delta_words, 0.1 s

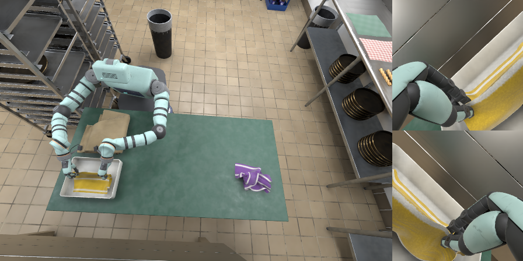R -622 1065 205, 13 97 -20, 5 -21 -98, 0, tips 14 30 105, 19 42 106, 4 43 106. L -462 1065 200, -15 97 -19, 12 21 97, 0, tips 14 -29 105, 18 -42 105, 2 -41 105. Base. Camera 1147, 6 90 43, 100 -7 0

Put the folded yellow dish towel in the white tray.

R down 11 away 11 tipaway 2 close 1t501523491i497485493m500494497 L down 11 away 11 tipaway 2t502479491i498514493m501505497 B500500500
